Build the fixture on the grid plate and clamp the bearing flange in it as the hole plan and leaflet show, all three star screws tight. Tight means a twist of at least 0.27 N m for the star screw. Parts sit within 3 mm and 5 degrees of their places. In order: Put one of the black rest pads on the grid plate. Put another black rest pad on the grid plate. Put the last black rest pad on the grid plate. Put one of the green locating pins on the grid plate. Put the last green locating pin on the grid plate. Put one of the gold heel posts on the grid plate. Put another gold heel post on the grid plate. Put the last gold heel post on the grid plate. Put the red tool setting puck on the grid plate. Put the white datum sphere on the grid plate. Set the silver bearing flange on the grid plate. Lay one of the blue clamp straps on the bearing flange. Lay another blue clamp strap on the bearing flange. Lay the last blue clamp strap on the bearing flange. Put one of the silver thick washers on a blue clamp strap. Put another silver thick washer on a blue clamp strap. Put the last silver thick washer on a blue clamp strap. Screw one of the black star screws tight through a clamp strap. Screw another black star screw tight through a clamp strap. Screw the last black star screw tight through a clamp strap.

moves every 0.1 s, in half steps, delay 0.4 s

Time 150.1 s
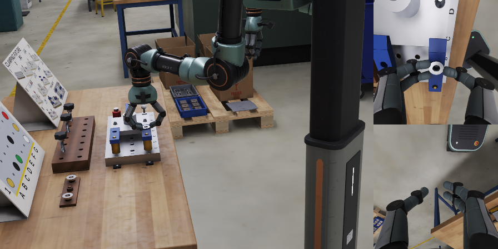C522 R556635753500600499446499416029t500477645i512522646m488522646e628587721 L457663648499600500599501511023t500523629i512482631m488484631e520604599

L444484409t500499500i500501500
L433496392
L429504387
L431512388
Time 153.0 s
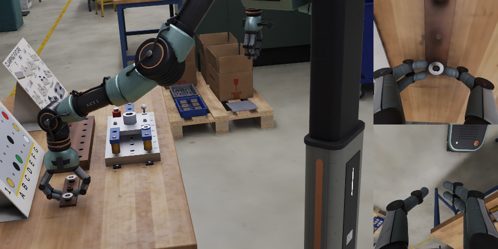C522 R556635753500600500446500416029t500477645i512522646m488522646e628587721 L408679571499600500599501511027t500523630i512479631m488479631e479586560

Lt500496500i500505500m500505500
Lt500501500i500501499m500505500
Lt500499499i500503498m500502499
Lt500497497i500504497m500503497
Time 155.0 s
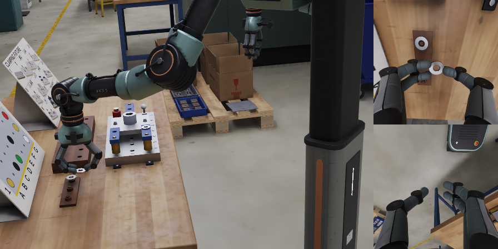C522 R556635753500600500446500416029t500477645i512522646m488522646e628587721 L416667596499600500599501511019t500521630i512484631m488485631e487592563

L536478608
L534482604
L532488592
L527494575
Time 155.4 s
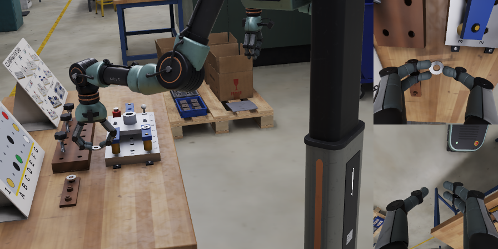C522 R556635753500600500446500416029t500477645i512522646m488522646e628587721 L424662620499600500599501511019t500521630i512484631m488485631e492598577

L522502556
L516508538
L509508520
L504504508
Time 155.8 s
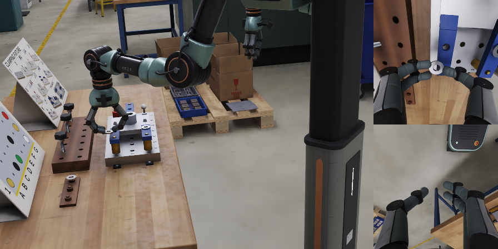C522 R556635753500600500446500416029t500477645i512522646m488522646e628587721 L430659640499600500599501511019t500521630i512484631m488485631e496600594

hold
hold
hold
L501500496
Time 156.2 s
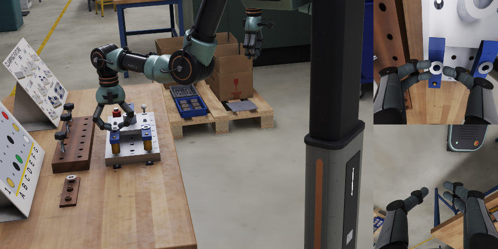C522 R556635753500600500446500416029t500477645i512522646m488522646e628587721 L432661646499600500599501511019t500521630i512484631m488485631e497600599

L499504494
L499510494
L501512496
L501508498
L501504498
hold
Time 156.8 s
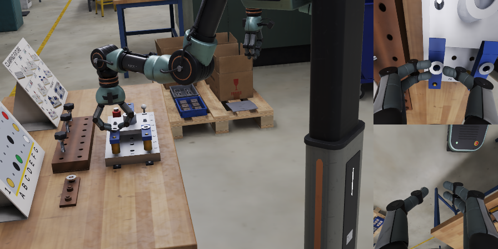C522 R556635753500600500446500416029t500477645i512522646m488522646e628587721 L432662645499600500599501511019t500521630i512484631m488485631e497600599

hold
Lt500497499i500502499m500502499
Lt500500501i500501500m500500501
Lt500502500i500498500m500498500
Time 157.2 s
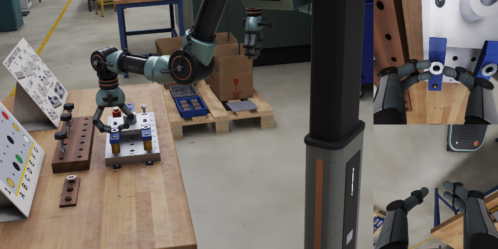C522 R556635753500600500446500416029t500477645i512522646m488522646e628587721 L432663645499600500599501511019t500521629i512484631m488485631e497599599

Lt500503500i500497500m500497500
Lt500505501i500495500m500495500
L501496496t500508500i500490500m500490500
L498478483t500506500i500488500m500490500
L493462467t500503500i500492500
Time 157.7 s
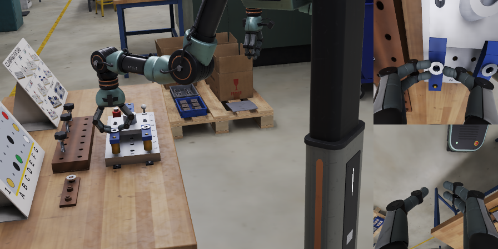C522 R556635753500600499446499416029t500477645i512522646m488522646e628587721 L432663645499600500599501511021t500522630i512484631m488484631e497600599

L485460432500502500500i500497500
L479470401t500499500
L471482379500504500500
L471492377501504498500
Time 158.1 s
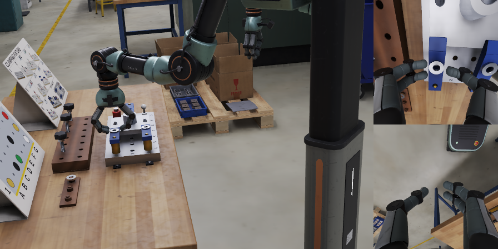C522 R556635753500600499446499416029t500477645i512522646m488522646e628587722 L431659642499600500599501511039t500529630i512473631m488474631e497600596

L471500382501504498500
L474504392
L482506417500502500500
L489502443
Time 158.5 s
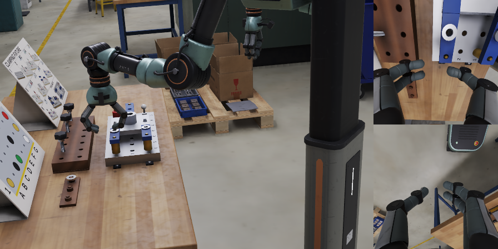C522 R556635753500600500446500416029t500477645i512522646m488522646e628587722 L426655620499600500600501509039t500528630i512472631m488473631e492598575

L496500473
L499500489
hold
hold
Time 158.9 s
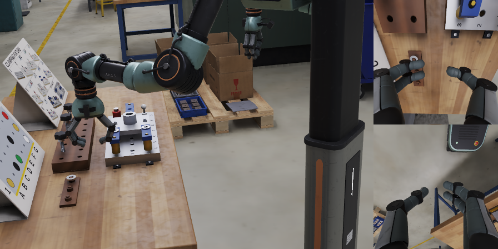C522 R556635753500600500446500416029t500477645i512522646m488522646e628587721 L421656602499600501600501507038t500528630i512472631m488473631e489592559

hold
hold
L503498500
L504498501
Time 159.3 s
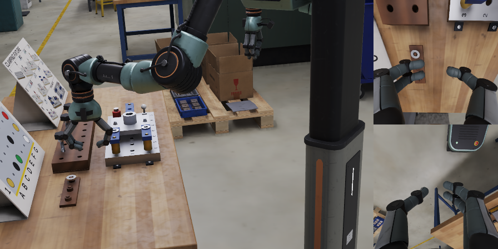C522 R556635753500600500446500416029t500477645i512522646m488522646e628587721 L421656600499600501600501507038t500528630i512472631m488473631e489591558

hold
hold
hold
B502498501
B509492503
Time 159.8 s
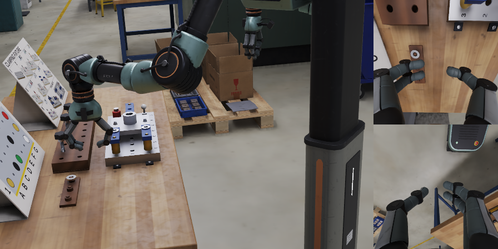C522 R556635753500600500446500416029t500477645i512522646m488522646e628587721 L421656601499600500600501507038t500528630i512472631m488473631e489591558

B519483506
B529473508
B537465510
B544459512
B547457514
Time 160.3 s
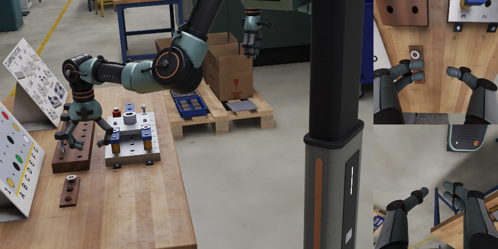C522 R554634756500600500447500415029t500477645i512522646m488522646e626587727 L421656603499600501600501508038t500528630i512472631m488473631e489591563

B547457514
B545459514
B540464512
B534469510
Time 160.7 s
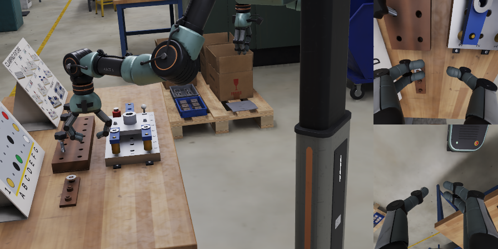C522 R544635784500600499450499413029t500477645i512522646m488522646e619587752 L416656625499600500599501512038t500528630i512472631m488473631e487591583

B525477507
B515485505
hold
hold
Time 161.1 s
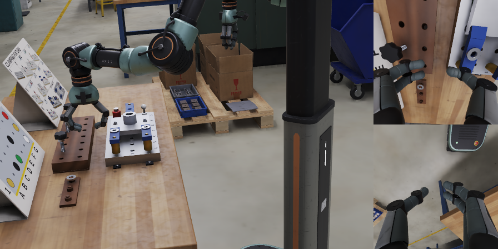C522 R534635804500600499453499412029t500477645i512522646m488522646e610587776 L412656642499600500599501515038t500528630i512472631m488473631e484591602

hold
hold
hold
hold
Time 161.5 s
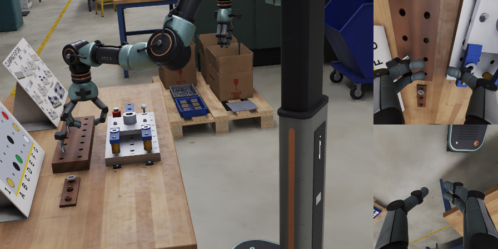C522 R533635807500600500454499411029t500477645i512522646m488522646e608587782 L412656643499600500599501516038t500528630i512472631m488473631e483591606

hold
hold
hold
hold
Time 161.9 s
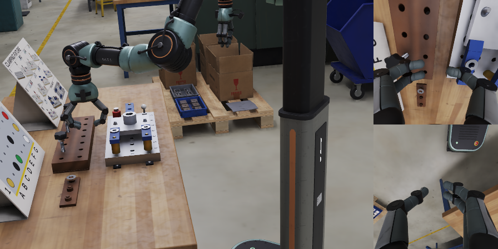C522 R533635807500600500454500411029t500477645i512522646m488522646e607587781 L412657643499600501599501516038t500528630i512472631m488473631e483591607

L497502475
L492508450500502500500
L488516422
L487522398500504500500
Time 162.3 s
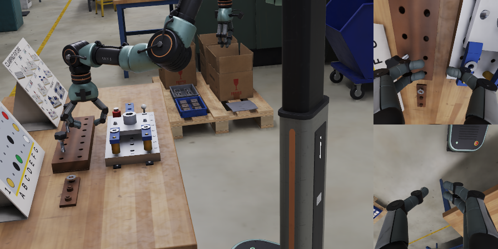C522 R533635806500600500454500411029t500477645i512522646m488522646e608587782 L412656643499600501599501516038t500528630i512472631m488473631e483591607

L484528385
L484536379500504500500
L485540391
L485544401
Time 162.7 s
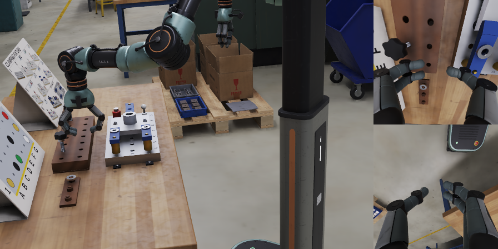C522 R533635807500600499454499411029t500477645i512522646m488522646e607587782 L409660629500600500599500514038t500528630i512472631m488473631e482586598

L491548428500502503500
L495550452
L500544474499502502500
L500532490
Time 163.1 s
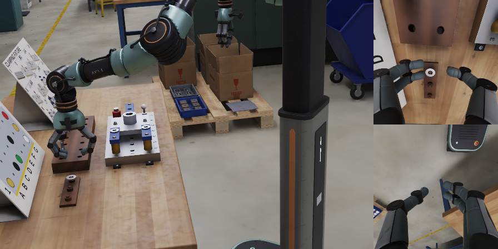C522 R533635806500600500454500411029t500477645i512522646m488522646e607587782 L406669605500600501599500513038t500528630i512472631m488473631e479581594

L501518498
hold
hold
hold
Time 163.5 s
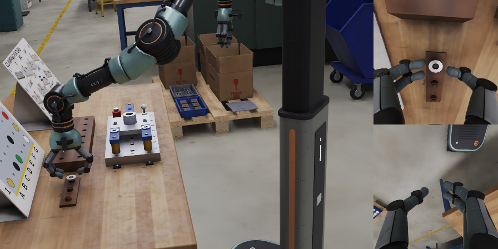C522 R533635807500600500454500411029t500477645i512522646m488522646e607587782 L405678598499600501599501511038t500528630i512472631m488473631e476583599

hold
hold
L502496501
hold
hold
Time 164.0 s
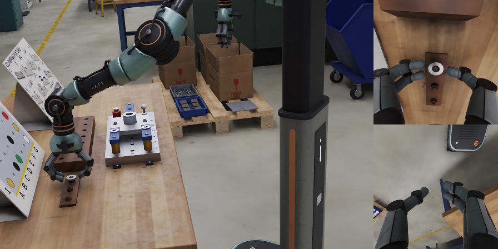C522 R533635807500600500454500411029t500477645i512522646m488522646e607587782 L405679598499600500599501511038t500528630i512472631m488473631e476583600

hold
Lt500495500i500506500m500505500
L504500498
Lm500505500
Lt500498500i500506499m500505500
Lt500498500i500506500m500505500
Lt500498500m500505500
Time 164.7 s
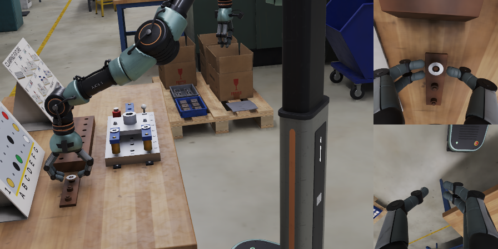C522 R533635807500600500454500411029t500477645i512522646m488522646e607587782 L405679598499600500599501511032t500525630i512476631m488476631e476583600

Lt500497500i500505500m500505500
Lt500496500i500506500m500505500
Lt500499500i500501500m500505500
Lt500500499i500502499m500501499
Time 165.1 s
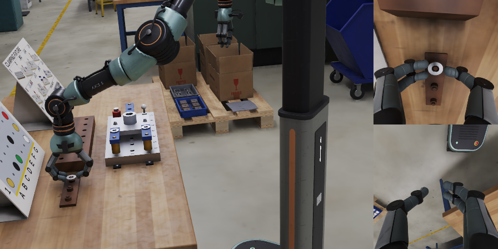C522 R533635807500600500454500411029t500477645i512522646m488522646e607587782 L405679598499600500599501511023t500522630i512482631m488481631e476583600

Lt500498498i500503498m500502498
Lt500496498i500503498m500502498
Lt500497499
hold
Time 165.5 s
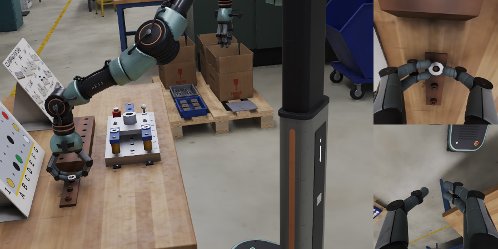C522 R533635807500600500454500411029t500477645i512522646m488522646e607587782 L405679598499600500599501511021t500522630i512484631m488484631e476583600

hold
L501496498
L501484498
L503472502t500496499i500504498m500503499
L507458516
L516450538
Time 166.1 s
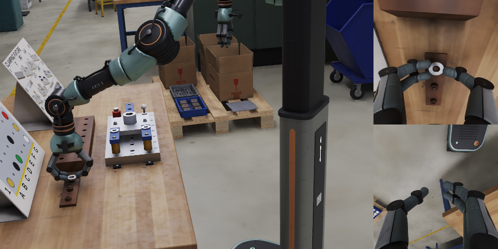C522 R533635807500600500454500411029t500477645i512522646m488522646e607587782 L405679598499600501599501511020t500521629i512484631m488484631e476583600

L526450567t500496498m500503499
L536454593i500505498
L539462608m500504498
L541466615
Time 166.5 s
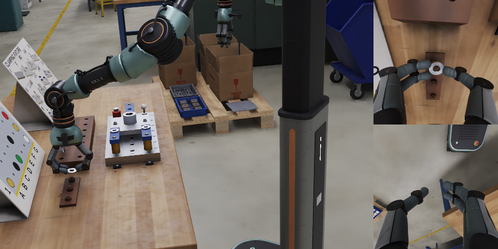C522 R533635806500600500454500411029t500477645i512522646m488522646e607587782 L407670604499600500599501511020t500521630i512484631m488484631e479581594

L543472619
L543474616
L543478616
L543480619
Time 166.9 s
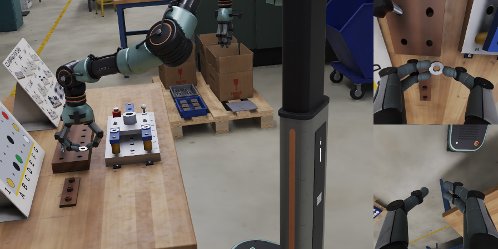C522 R533635807500600500454500411029t500477645i512522646m488522646e607587782 L414663623499600500599501511019t500521630i512484631m488485631e485584593

L543482619
L543484619
L543488619t500495497m500502499
L542492618
